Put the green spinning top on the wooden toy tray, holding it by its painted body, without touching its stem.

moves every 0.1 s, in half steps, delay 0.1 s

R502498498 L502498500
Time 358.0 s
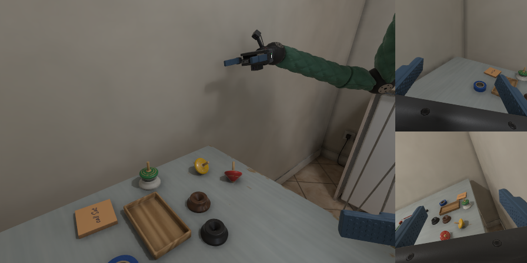C525 R533527448425507435437521575110e697549492 L525531268404507526527525593110e697559283

R491504485504500498500 L504498500
R473514462511498493500 L502498498
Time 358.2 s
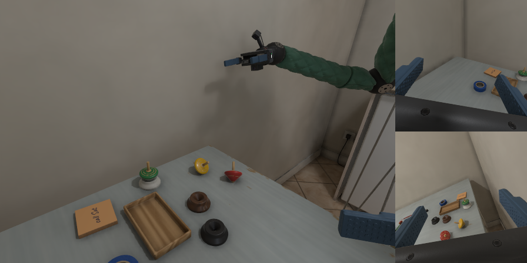C525 R533528448424508435437521575110e697549492 L526531269404507526527525593110e697559283

R455522438515496489500
R444530425519496486500e412518499
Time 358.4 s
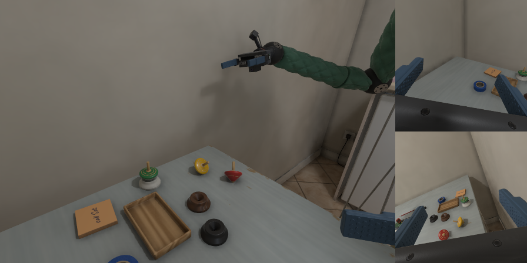C525 R529530443426513435437519575110e693550493 L526531268404507526527525593110e697559283

R441534419524496482500e401524482
R441534415526496482496
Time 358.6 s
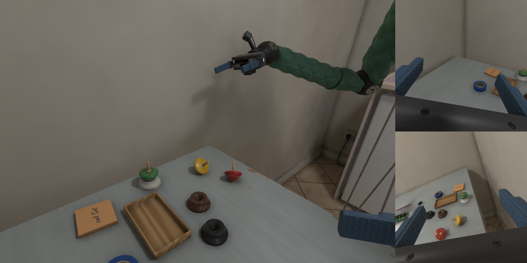C525 R522533435427522435437517576110e684551494 L525531268404507526527525593110e697559283

R443534417526494482500
R443536419526494480489e392524447
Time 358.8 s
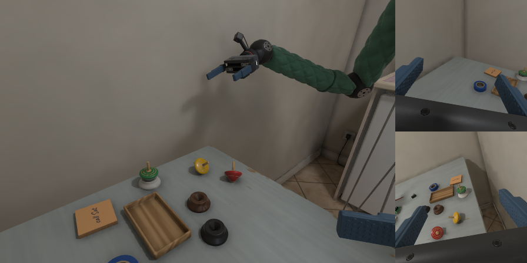C525 R515538425430532436437514576106e674554490 L525531268404507526527525593110e697559283

R442538421526496480500e396536397
R442536421526496480493e404542351
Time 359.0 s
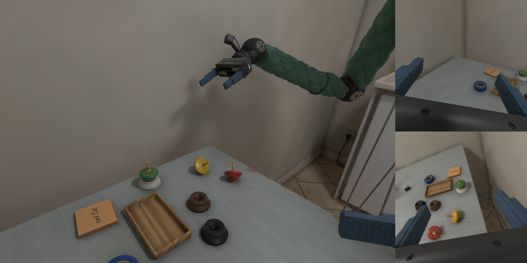C525 R508542417434543438436512576099e662557485 L525531268404507526527525593110e697559283

R443536419526494480500e404530351
R441538419528494480492e403514363
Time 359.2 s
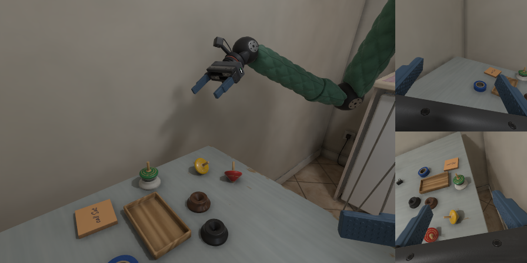C525 R502546408439553441436510576092e653561470 L525531268404507526527525593110e697559283

R444542423528496480500e404498402
R444544423526496480496e408492404 L504496504
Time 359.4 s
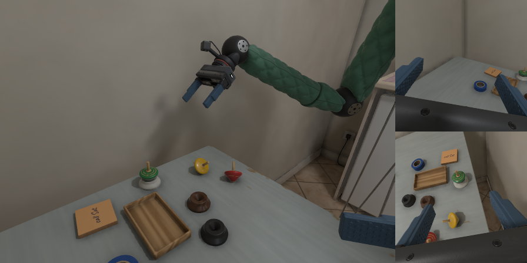C525 R495551399445563446434507575084e643563456 L525531268404507526527525593110e697559283

R444546431526496482500e413486408
R446548429524494482500
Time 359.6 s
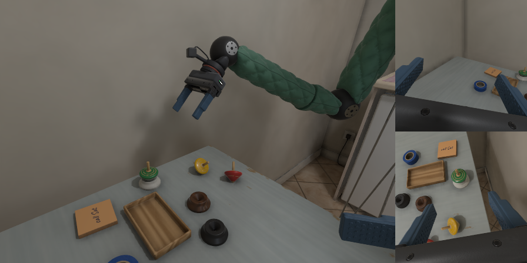C525 R489556391450572451434505575080e633562446 L525531268404507526527525593110e697559283

R447550433524494482500
R453554442521496484500 L502496502
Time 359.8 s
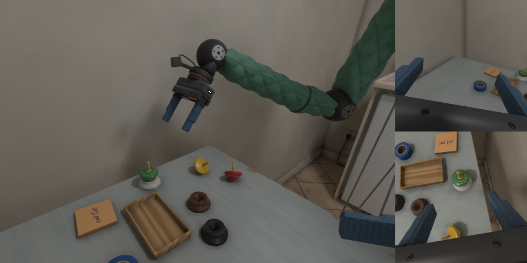C525 R482562384457579457432503573080e624560438 L525531268404507526527525593110e697559283

R464550453517498487500
R475546468515498491500
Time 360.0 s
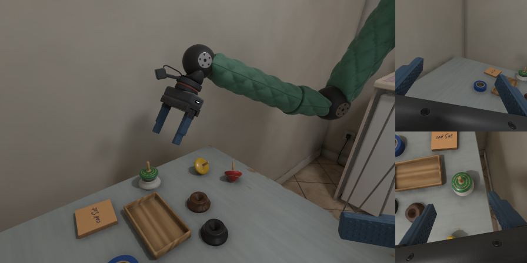C525 R477568377462585463431501573080e616558434 L525531268404507526527525593110e697559283

R485530483508498495500 L504496502
hold
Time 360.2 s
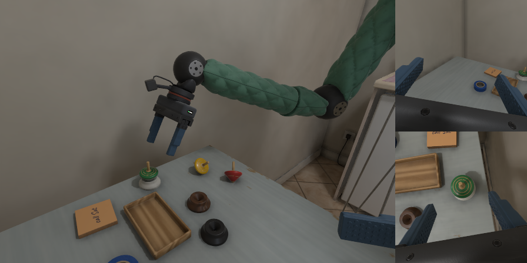C525 R475573374465588467431500572080e611556431 L525531268404507526527525593110e697559283

hold
hold
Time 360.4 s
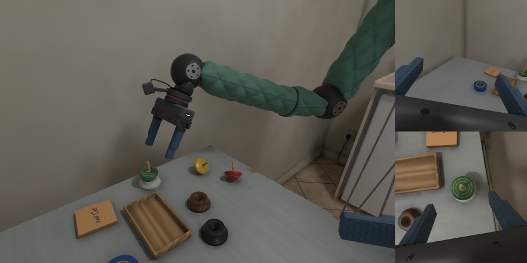C525 R474574374466588467430500572080e610555430 L525531268404507526527525593110e697559283

hold
hold
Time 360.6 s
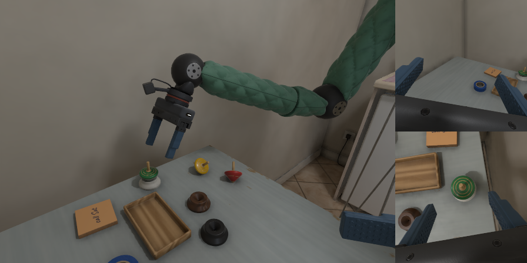C525 R474574374466588467430500572080e610555430 L526531268404507526527525593110e697559283

hold
R502496504
hold
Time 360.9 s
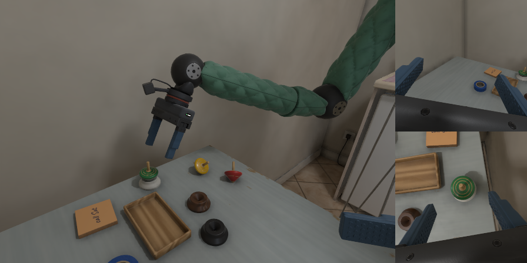C525 R474574374466588467430500572080e610555430 L525531268404507526527525593110e697559283

hold
hold
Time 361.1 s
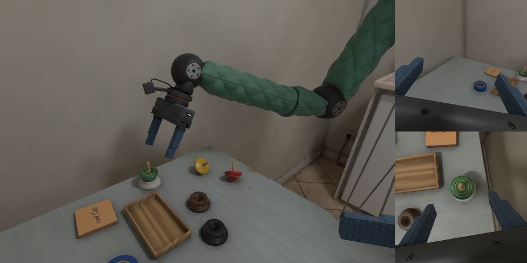C525 R474574374466588467430500572080e610555430 L525531268404507526527525593110e697559283

R496514496e488494499
R489532491e484492495
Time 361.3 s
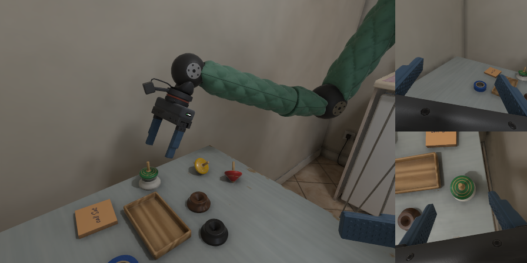C525 R474574374466588467431500572080e610555430 L525531268404507526527525593110e697559283

R483542487e483492489
R481546484e481492484
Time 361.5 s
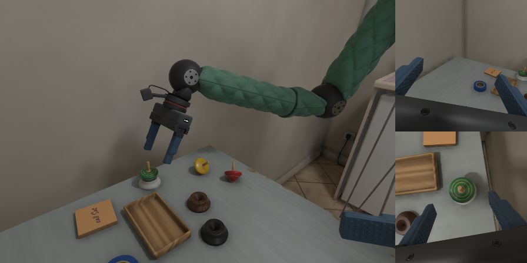C525 R472579372466588467430500572080e609555430 L526531268404507526527525593110e697558283

R483544487e481492484
R485536489e483492487
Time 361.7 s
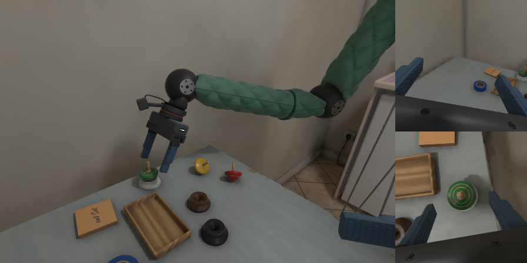C525 R470584371466588467430500572080e608554429 L525531268404507526527525593110e697559283

R489528489e485492489
R493518491
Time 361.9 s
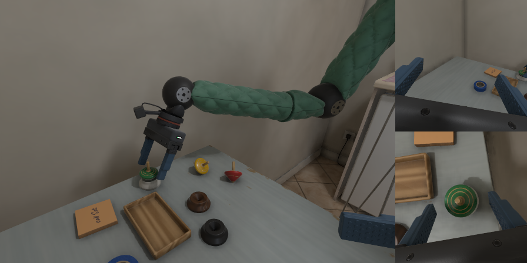C525 R468588369466588467430500572080e607554428 L525531268404507526527525593110e697559283

R498510496
hold
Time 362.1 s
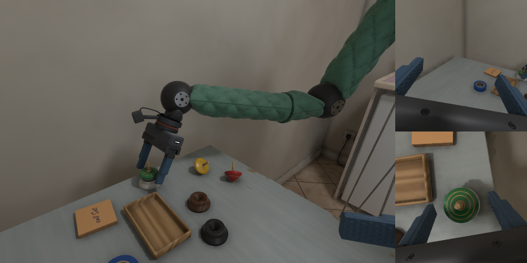C525 R468590368466588467430500572080e606553427 L525531268404507526527525593110e697559283

hold
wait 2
R502496502502500500465
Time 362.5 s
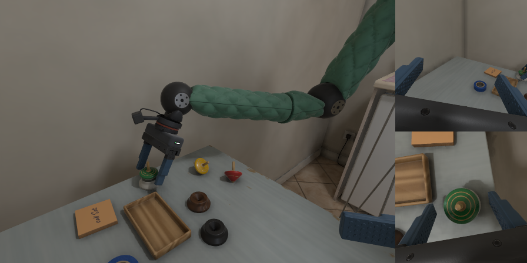C525 R468590368466588467430500572080e606553427 L526531268404507526527525593110e697559283

hold
hold
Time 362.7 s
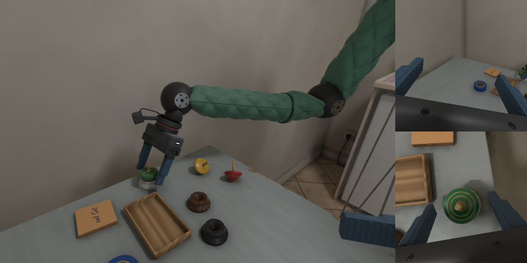C525 R468591368466588467430500572079e606553427 L525531268404507526527525593110e697559283

hold
hold
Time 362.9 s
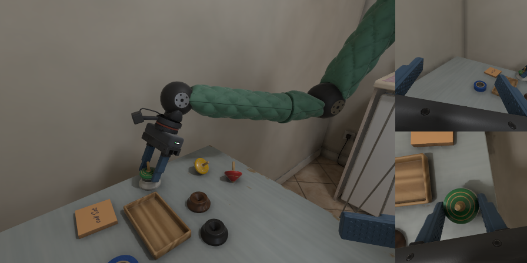C525 R468590368466588468430499572049e606553427 L525531268404507526527525593110e697559283

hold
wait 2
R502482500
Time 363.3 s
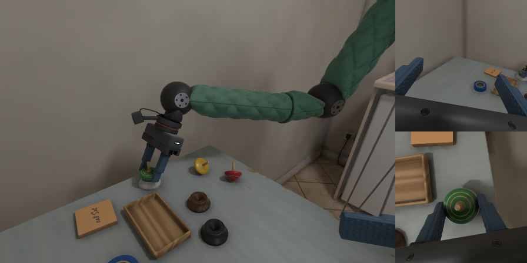C525 R468590368466588468430499572048e606553427 L525531268404507526527525593110e697559283

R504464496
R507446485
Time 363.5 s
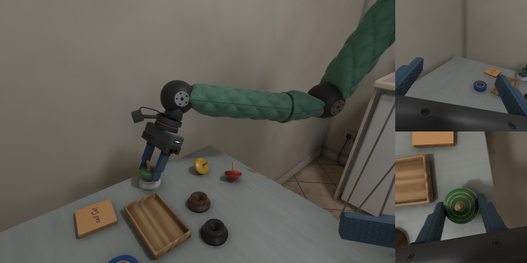C525 R468588368466588468430499572048e606553427 L525531268404507526527525593110e697559283

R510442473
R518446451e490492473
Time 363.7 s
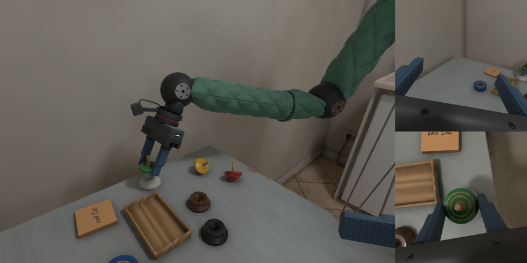C525 R468583366466588467430499572049e606553426 L525531268404507526527525593110e697559283

R524458432e493492463
R529476416e500494452
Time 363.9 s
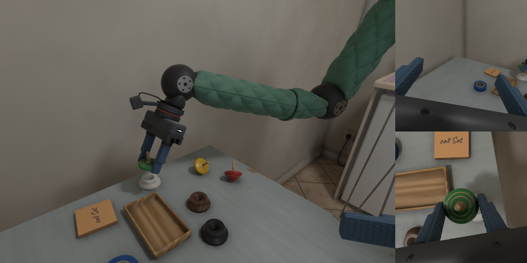C525 R470578360466588468430499572049e605553423 L526531268404507526527525593110e697559283

R529496414e504494448
R527514420e506494454
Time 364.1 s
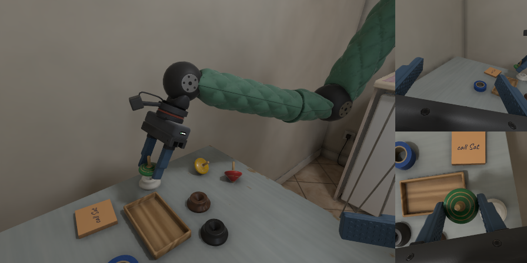C525 R473576351466588468430499572048e606552418 L525531268404507526527525593110e697559283

R524522432e498494476
R520528448498500500500e495496488
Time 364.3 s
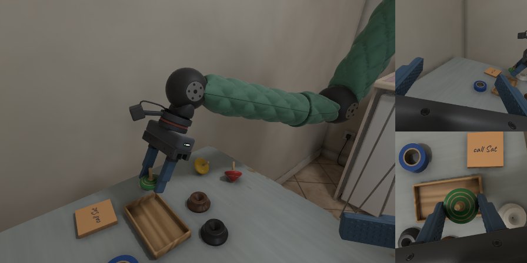C525 R476578342466588468430499572048e607552414 L525531268404507526527525593110e697559283

R513526465e497496488
R507514483e497496488
